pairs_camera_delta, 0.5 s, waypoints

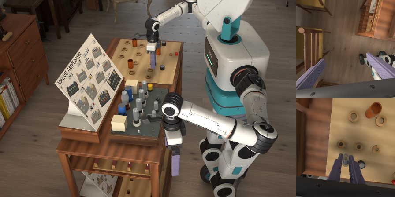R 31 -195 1992, 3 75 66, 18 -65 74, 19. L 86 215 1259, 4 76 65, -13 -64 76, 128. Base. Camera 1233, -4 -76 -65

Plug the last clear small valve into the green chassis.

R: position x=+12 y=+96 z=-161 rotation rx=-0.3 ry=+0.1 rz=-0.2 grip=-19 | L: position x=+0 y=+0 z=+0 rotation rx=+0.1 ry=+0.0 rz=+0.0 | base forward=+0 left=+0 turn_left=+0.0
